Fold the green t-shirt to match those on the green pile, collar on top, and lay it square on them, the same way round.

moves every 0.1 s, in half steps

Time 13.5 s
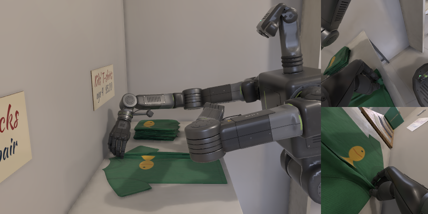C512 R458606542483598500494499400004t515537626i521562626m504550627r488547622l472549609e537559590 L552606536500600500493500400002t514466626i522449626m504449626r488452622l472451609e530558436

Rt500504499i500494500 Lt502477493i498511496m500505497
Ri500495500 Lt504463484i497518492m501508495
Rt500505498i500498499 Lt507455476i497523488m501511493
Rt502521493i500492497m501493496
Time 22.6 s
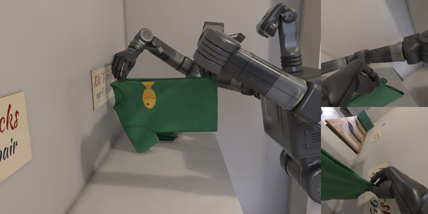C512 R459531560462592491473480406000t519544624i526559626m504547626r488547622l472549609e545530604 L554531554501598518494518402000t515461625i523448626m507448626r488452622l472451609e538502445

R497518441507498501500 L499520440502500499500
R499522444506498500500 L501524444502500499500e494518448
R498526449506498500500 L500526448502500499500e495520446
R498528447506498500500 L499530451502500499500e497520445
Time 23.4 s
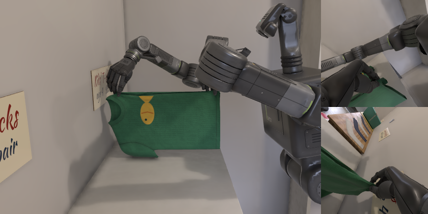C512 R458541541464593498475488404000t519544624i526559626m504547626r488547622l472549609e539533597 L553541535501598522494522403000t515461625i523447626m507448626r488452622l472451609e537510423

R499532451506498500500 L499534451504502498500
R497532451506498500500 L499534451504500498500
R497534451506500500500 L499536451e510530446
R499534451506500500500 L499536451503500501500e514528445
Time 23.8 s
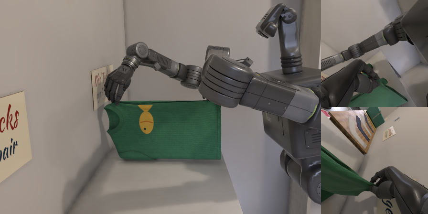C512 R457549531464593502476493403000t519544624i526559626m504547626r488547622l472549609e537534593 L552549524501597524494524403000t515461625i523447626m507448626r488452622l472451609e538517412

R499534451506500500500 L500536452504500500500
R497538451506498500500 L500538452
R495534452506498500500 L498534453504500498500
R498534453506500500500 L500536452
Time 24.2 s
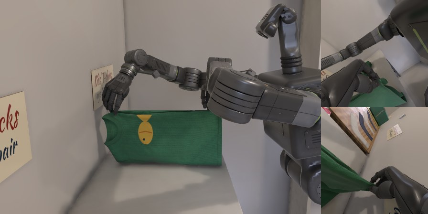C512 R457556521465593506476498403000t519544624i526559626m504547626r488547622l472549609e534536587 L551556515501596527494527404000t515461625i523447626m507448626r488452622l472451609e542524402

R498536453506500500500 L500538452504500500500
R499536455507500501500 L499538455
R499538455509498501500e487504464 L499538455504500500500
R499536455e487502464 L499538455
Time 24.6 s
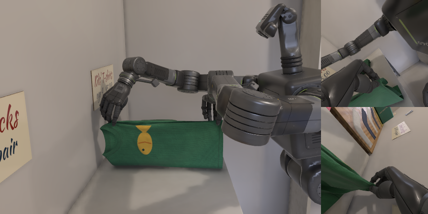C512 R456564513465593511477502403000t519544624i526559626m504547626r488547622l472549609e532538581 L551564506501595530494530405000t515461625i523447626m507447626r488452622l472451609e547532392

R499536455506500500500 L501538454504500498500
R499538455506500500500 L499540455
R497538456506500500500 L500538457504500500500
R497540456506500500500 L500538457
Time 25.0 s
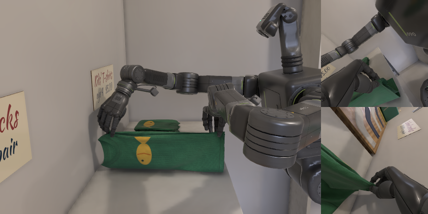C512 R456572504466593515477507403000t519544624i526559626m504547626r488547622l472549609e530539573 L550572497502595532494532405000t515461625i523447626m507447626r488452622l472451609e555540383

R498538458507500501500 L500538457504500500500
R500536457507500501500 L500540457
R498538458506500500500 L500540457504500498500
R500540457506500500500 L498540460504500498500
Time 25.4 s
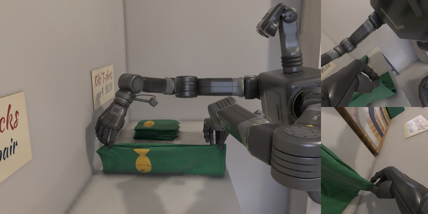C512 R455580495466592519477511403000t519544624i526559626m504547626r488547622l472549609e528542565 L550580489502594535494535406000t515461625i523447626m507447626r488452622l472451609e565547375

R498538458506500500500 L498540460504500500500
R498538458507500501500 L498538460504500500500
R498538460506500500500 L500538459
R498540460506500500500 L498540458504500498500
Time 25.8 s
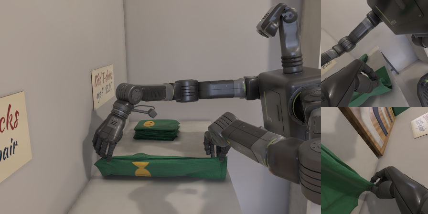C512 R454588487466591523477516404000t519544624i526559626m504547626r488547622l472549609e527544555 L549588480502593538495538408000t515461625i523447626m507447626r488452622l472451609e575551370

R498538458506500500500 L500540457
R498538458507500501500 L498540458504500500500
R498538458507500501500 L500538459504502500500
R498538458507500501500 L498540460
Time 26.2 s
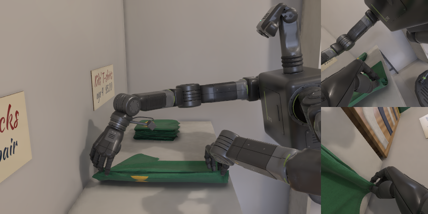C512 R454596478466590528477521405000t519544624i526559626m504547626r488547622l472549609e529547542 L549596472502591541494541409000t515461625i523447626m507447626r488452622l472451609e584553366

R498536460506500500500 L498538460502500499500
R499530466504500500500 L499532466502500499500
R501522476504500500500 L501522476503500501500
R502512488 L502512488
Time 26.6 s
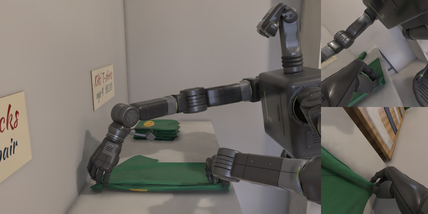C512 R453602471467589531477524406000t519544624i526559626m504547626r488547622l472549609e532549528 L548603465502591542494542410000t515461625i523447626m507447626r488452622l472451609e590553365

L503502497500500500500
hold
hold
hold
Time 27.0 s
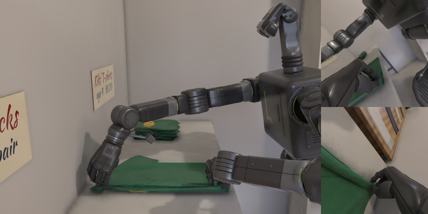C512 R453603471467589531477525406000t519544624i526559626m504547626r488547622l472549609e533549527 L548603464502590543494543410000t515461625i523447626m507447626r488452622l472451609e590553365

R503496501
hold
Rt501534480i494481492m501491494r500501500l500501500 Lt505462479i496523489m498512494r500499500l500499500
R503498501t499515491i494492496m500504498r499511501l498509502 L503498501t502481491i498508496m498501497r499489501l498491501
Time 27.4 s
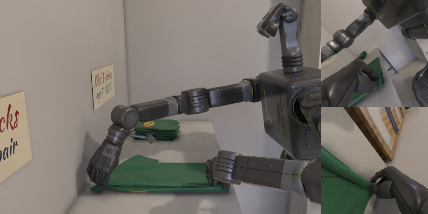C512 R453603470467589531477525406000t518545624i526559626m503546625r488548622l472550609e533549526 L548603464502590542494543410000t515461625i522447626m505447626r487451622l472450609e590553365

R502498499498500501500t497486499i496508499m500522501r499523501l498522502 L502498499498500501500t500510500i499485501m498488500r499479501l498480502
R503498497496500502500t497471501i498517500m500527502r500527500l500528500 L500498496t501523500i499475500m499477500r500477500l500473500
R503496497494500502500t497466502i498517500m501523501r501516499 L500498496496500500500t501528500i498479499m499478500r501480499
R505498496t499478501m501514499r501509499 L500498494t500519500i499486498l502490499
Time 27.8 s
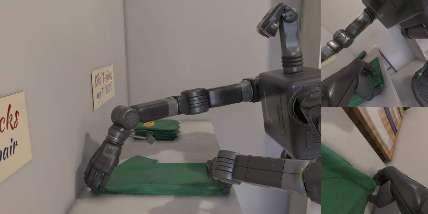C512 R453603469466589529477522405042t515518624i522577626m503573626r487574622l472578610e533549527 L548603463502591541494541409043t515482625i521425626m504425626r487425622l471423610e591552364

R504498494496498502500t500493500i499504500r500505499l501504499 L500498496496500500500t500506500i500496499l501495499
R503498492496498502500m500503500 L500498494496500502500m500499500
R504496494494500502500t500502500i500499500 L500498494496500502500t500499500
R504496494494500500500 L500498494496500502500
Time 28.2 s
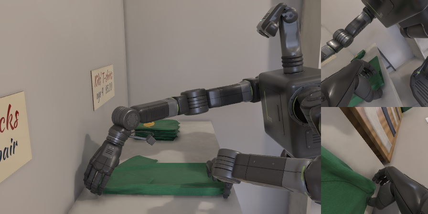C512 R453603467465590526477519405048t515515624i521578626m504578625r487578621l472580609e533550528 L548604462502592539494539408047t515484625i521422626m504422625r488422622l472420609e591552364

R503498497 L500498494496500500500
R502498495496500502500 L500498494496500500500
R504498494494500502500 L500498494496500500500
R505498496 L500498496496500502500
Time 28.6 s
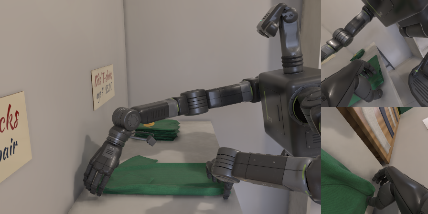C512 R453603466464590524477516404047t515516624i521578626m504578625r487578621l472580609e532551528 L548604460502593536494536407047t515484625i521422626m504422625r488422622l472420609e591551364

R503498497496500502500 L500498496496500502500
R503498497496500502500
L501498497
hold
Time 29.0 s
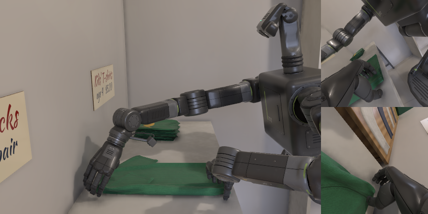C512 R453603465464591522477514404047t515516624i521578626m504578625r487578621l472580609e532551529 L547604459502594535494535407047t515484625i521422626m504422625r488422622l472420609e592551364

hold
R503496501
hold
hold
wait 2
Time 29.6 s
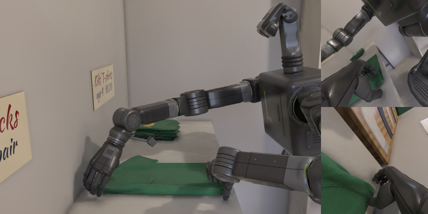C512 R453603465464591522477514404047t515516624i521578626m504578625r487578621l472580609e532551529 L547604459502594535494535407047t515484625i521422626m504422625r488422622l472420609e592551364

L502498504498500501500
R502496506 L502498506
hold
hold
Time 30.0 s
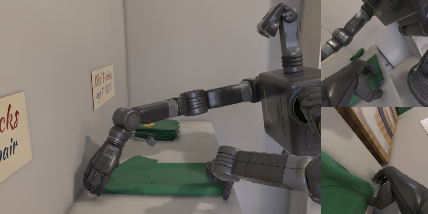C512 R453603466464591522477514404047t515516624i521578626m504578625r487578621l472580609e532551529 L547604459502594535494535406047t515484625i521422626m504422625r488422622l472420609e592551364

R505498502
hold
R503496503
R503484503497500499500 L502486504497500499500
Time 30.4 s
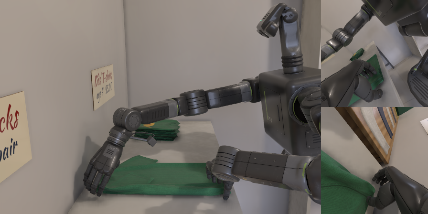C512 R453603466464591522477514404047t515516624i521578626m504578625r487578621l472580609e532551530 L547604459502594535494535406047t515484625i521422626m504422625r488422622l472420609e592551364

R504466505495500498500 L502470506496500500500e496486500
R510444513491498495500e487472531 L503448512490500502500
R514430524490498491500e485464547 L504436520484500502500
R520434544489496489500e483468570 L504440537483500501500
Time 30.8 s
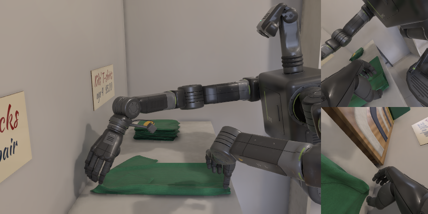C512 R455593468468593517479510403047t515516624i521578626m504578625r487578621l472580609e530547536 L548594462501596527494527404047t515484625i521422626m504422625r488422622l472420609e590548364

R525450561491496489500 L504456552485500500500
R526466578493496488500 L506470562489500500500
R525474583494498490500 L507478564490500502500
R526480584494498490500 L507482564492500501500
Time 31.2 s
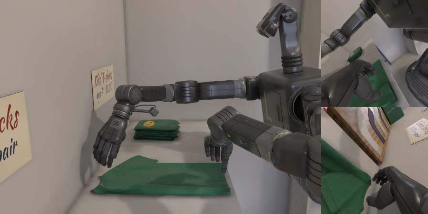C512 R460587482474596511481506402047t515516624i521578626m504578625r487578621l472580609e528545554 L548589473501598519494519402047t515484625i521422626m504422625r488422622l472420609e577548369

R527484582496496491500 L507486564492498501500
R526488584495496489500 L507490564492500501500
R528494584495496489500e513504575 L507494564492500501500e424488551
R527498586495496489500 L508498566492500501500
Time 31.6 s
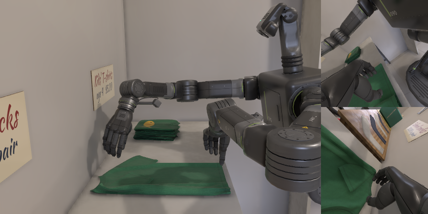C512 R465585498480598508485505401047t515516624i521578626m504578625r487578621l472580609e529547571 L549587485501599514494514401047t515484625i521422626m504422625r488422622l472420609e562547377

R529502586495494489500 L508500566492500501500
R528506584495494487500 L508504562492500501500
R527512582495494487500 L507508560492500501500
R526516580495496489500 L507512560492500501500
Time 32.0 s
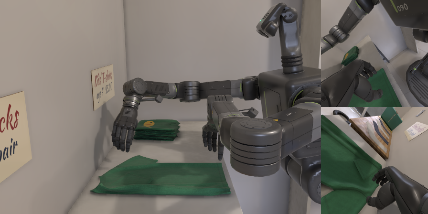C512 R470587514488599504489502401047t515516624i521578626m504578625r487578621l472580609e533550584 L550589497500600508494508401047t515484625i521422626m504422625r488422622l472420609e548546390

R526520580495496489500 L507516560492500501500
R526526580497496488500e528514553 L509520559492500501500e451496574
R526528578496494491500 L508522555492500501500
R522526564497496493500 L506520545494500500500
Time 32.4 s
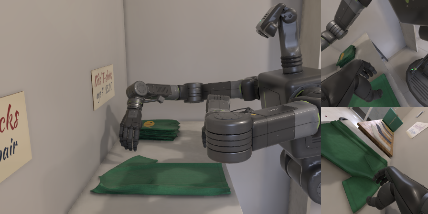C512 R475592530494600501492500400047t515516624i521578626m504578625r487578621l472580609e539553595 L551593508500600502494502400047t515484625i521422626m504422625r488422622l472420609e538545404

R517520547497496493500 L506516534
R510512524 L503510518498500501500
hold
L502500499
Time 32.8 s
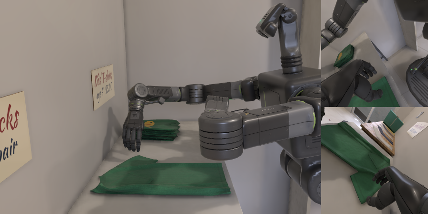C512 R476595534497600500493499400047t515516624i521578626m504578625r487578621l472580609e541555599 L551595511500600500494500400047t515484625i521422626m504422625r488422622l472420609e535546410

L504498498
hold
R502498499
hold
R501498497 L500498496
hold
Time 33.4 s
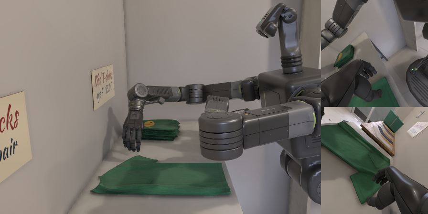C512 R476595534497600500493499400047t515516624i521578626m504578625r487578621l472580609e541555599 L551595511500600500493500400047t515484625i521422626m504422625r488422622l472420609e535546410

hold
hold
R502502499t500502500i500498500m500498500r500499500l500499500 L502502499t500498500i500502500m500502500r500502499l501502500
R502506499t500505500i500495500m500495500r500495500l500495500 L502506499t500495500i500505500m500505500r500506499l501505500
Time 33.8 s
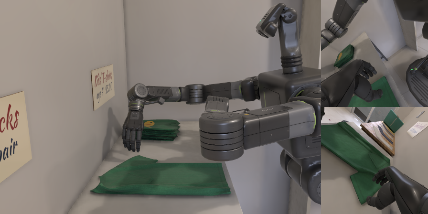C512 R476595534497600500493499400046t515516624i521578626m504578625r487578621l472580609e541555599 L551595511500600500493500400047t515484625i521423626m504422625r488423622l472420609e535546410

R502514499501500497500i500495500m500495500 L502514499t500495500i500505500m500505500r500505500l500505500
R502516499t500505500i500495500m500495500r500495500l500495500 L502518499t500495500i500506500m500505500r500505500l500505500
R503520501m500499500r500497500 L503520501t500496500i500506500m500505500r500505500l500505500
R501518502t501515497i500492498m500496499 L503518501t500496500m500505500l500504500
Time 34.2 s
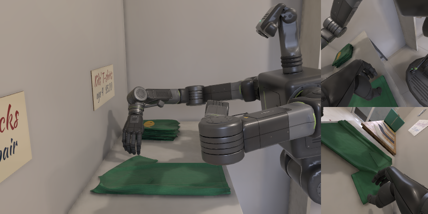C512 R476599534498600500493500400035t515521624i521572626m504572625r487572621l472574609e541557598 L551599511500600500493500400034t515478625i521430626m504429625r488429621l473427609e535549410

R501518502499500498500t500501500i500498500m500499500 L504520500t500497499m500501499l500503500
R501518502i500501500 L503520501t501485497i500508498m500504499
R503520501 L503520501t500497500i500502500m500501500
R501518502501500497500 L502518499t500490498i500505499m500503500
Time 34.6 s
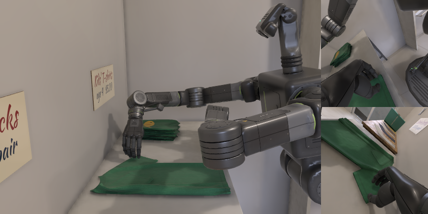C512 R476603535499600500493500400032t515523624i521570625m504571625r487572621l472574609e541559598 L551603511500600500493500400020t516469623i521436625m504433625r488432621l472430609e535552410

R501514502 L502516499t499506502i500496501m500499501
R502510499 L502510499t499505501
L502504499
Lt500503500i500498500
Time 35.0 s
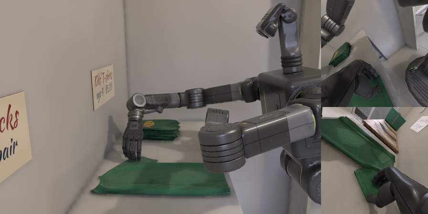C512 R476605535500600500493500400033t515523624i521571625m504571625r487572621l472574609e541560597 L551605511500600501494500400025t515473624i521433625m504433625r488432621l472430609e536553410

L502500499
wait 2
R502500499
R502502499 L502502499
R502504499 L502504499
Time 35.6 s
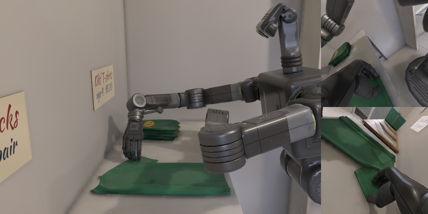C512 R476606535500600500493500400033t515523624i521571625m504571625r487572621l472574609e541560597 L551606511500600500494500400027t515474624i521432625m504432626r488432621l472430609e536554410

R501504497 L502506499
R501506497 L502504499
R502506499 L502506499
R502506499
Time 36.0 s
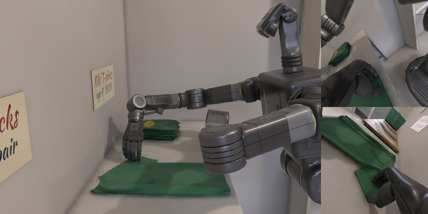C512 R476607535500600500493500400033t515523624i521571625m504570625r487572621l472574609e541561597 L551607511500600501494501400027t515475624i521432625m504433625r488432621l472430609e536554410

hold
R502508499
L501504497t501499500
R503506501
Ri500501501m500501501
Rm500502501
hold
Rt499501500i500502500
R502506499 Lt501499501
hold
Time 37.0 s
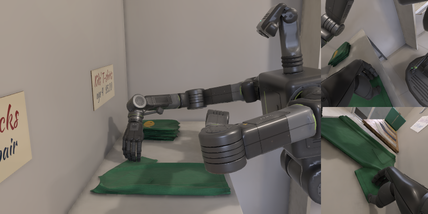C512 R476607535500600500493500400033t515523624i521571625m504571625r487572621l472574609e541561597 L551607511500600500493500400027t515474625i521432625m504432625r488432621l472430609e536554410

Rt500502500i500498500m500498500r500498500l500497500 Lt501497500i500503500m500503500r500502500l500503500
R501506497t500505500i500495500m500495500r500495500l500495500 L501504497t500494500i500505500m500505500r500504500l500505500
R500506496l500495500 L502504495t500494500m500505500r500504500l500505500
R502504495i500495500m500495500r500495500l500495500 L501504493t500494500i500505500m500505500r500504500l500505500
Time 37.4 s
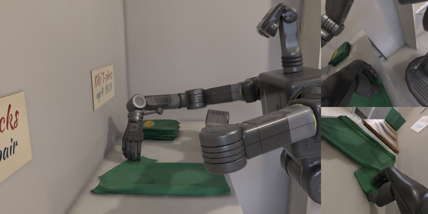C512 R476607534500600500493500400025t515526624i521566625m504566625r487567621l472569609e541561596 L551606511500600500494500400018t514470625i521437625m504437625r488436621l472435609e536554410

R502504495t500504500i500495500m500495500r500495500l500495500 L501504493t500494500i500505500m500505500r500504500l500505500
R502506495t500504500i500495500m500495500r500495500l500495500 Lt501494500i500505500m500505500r500504500l500505500
R502506495t500504500i500495500m500495500r500495500l501494500 L502502495t501494500i500505500m500505500r500505500l500505500
Rt500504500i500495500m500495500r500495500l501494500 L501504493t501493499i500505500m500505500r500505500l500505500
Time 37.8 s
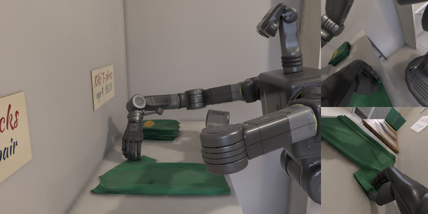C512 R476607533500600500493500400015t515530624i521560625m504560625r487561621l472562609e541561596 L551606510500600500493500400007t514464625i521443626m504443626r488441621l472441609e536554409

R503506497t500504500i500495500m500495500r500495500l500494500 L501504493t501493499i500505500m500505500r500505500l500505500
R502506495t500505500i500495500m500495500r500495500l500495500 L501504493t501494500i500506500m500506500r500505500l500505500
R501506493t501505500i500495500m500495500r500495500l500495500 L501504493t500494499i500507499m500506499r500505500l500505500
Rt501505500i500495500m500495500r500495500l500494500 L501504493t500499499i500508498m500507499r500505500l500506500
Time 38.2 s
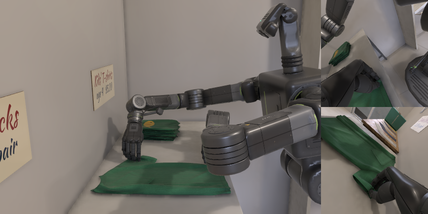C512 R476607532500600500493500400005t515534624i521554626m504554625r487555622l472555609e540561595 L551606509499600501493501400000t514462625i522446627m504447626r488447622l472447609e537554408

R500506496t500505500i500495500m500495500r500495500l500494500 L501504493t501490497m501504498r500507500
Rt500505500i500495499m500495500r500495500l500495500 Lt503474490i498514494m501507496
Rt500506500i500494499m500495500r500495500 L500506496t505461481i497520490m501510494
Rt501508498m500498499r500496500 L501504497t506458477i497523488m501512493
